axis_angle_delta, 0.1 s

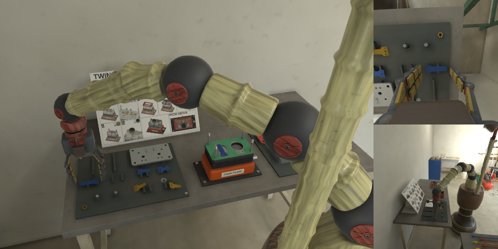R 479 641 852, 0 0 -100, -11 99 0, 82. Base. Camera -275 417 1582, 80 -12 -59, -15 -99 0

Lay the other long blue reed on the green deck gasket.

position: 0.0 0.0 -0.3; rotation: -0.17 0.20 -0.97 0.1
base: 0.0 0.0 0.0
